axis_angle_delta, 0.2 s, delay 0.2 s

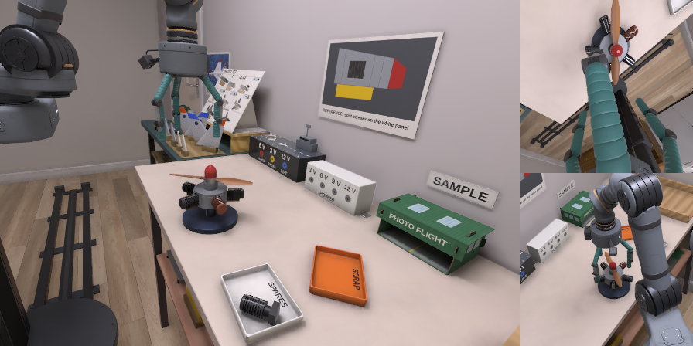R 428 -243 1000, 0 0 -100, 0 -100 0, 128. Base. Camera 242 -863 1155, 51 78 -36, 85 -52 6

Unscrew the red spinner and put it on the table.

position: 0.0 -0.2 -0.1; rotation: 0.99 0.12 0.08 0.2
base: 0.0 -8.0 6.6
